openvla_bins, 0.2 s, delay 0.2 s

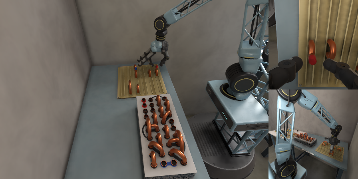R 159 -182 1106, -2 75 66, -100 4 -8, 37, tips 0 -32 176, 30 124 157, 0 29 178, -30 125 157. Base. Camera 694, -5 -75 -66

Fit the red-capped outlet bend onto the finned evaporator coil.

128 135 135 128 128 128 37 128 131 128 128 128 128 128 125 128 128 128 128 128 128 128
